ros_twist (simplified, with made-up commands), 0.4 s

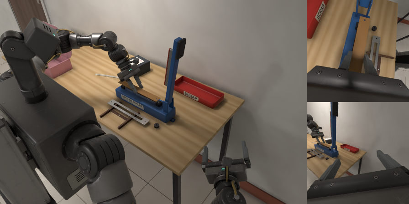R 400 -451 1029, 84 54 -7, 53 -78 32, 110. L 567 145 895, 2 -57 -82, -100 -4 0, 35. Base. Camera -124 -682 1683, 53 56 -64, 68 -73 -6

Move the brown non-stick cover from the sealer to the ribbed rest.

right_twist: {linear: {x: 0.000, y: 0.000, z: 0.000}, angular: {x: 0.00, y: 0.00, z: 0.00}}
right_gripper: {position: 0.110}
left_twist: {linear: {x: -0.220, y: -0.002, z: -0.068}, angular: {x: 0.00, y: 0.00, z: 0.00}}
left_gripper: {position: 0.023}
cmd_vel: {linear: {x: 0.000, y: 0.000}, angular: {z: 0.000}}
